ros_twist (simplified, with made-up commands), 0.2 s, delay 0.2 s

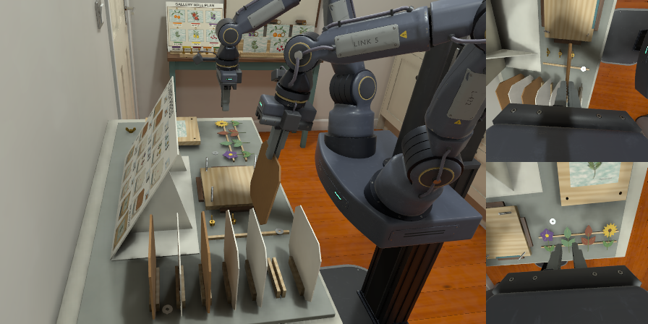R 443 -276 160, 0 0 -100, -2 -100 0, 20. L 406 143 234, 17 0 -98, -98 1 -17, 3. Base. Camera 635 825 656, -20 -82 -53, -98 19 7

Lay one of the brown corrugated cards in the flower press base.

right_twist: {linear: {x: 0.000, y: 0.000, z: 0.000}, angular: {x: 0.00, y: 0.00, z: 0.00}}
right_gripper: {position: 0.020}
left_twist: {linear: {x: -0.032, y: -0.225, z: -0.048}, angular: {x: 0.00, y: -0.90, z: -0.01}}
left_gripper: {position: 0.000}
cmd_vel: {linear: {x: 0.000, y: 0.000}, angular: {z: 0.00}}
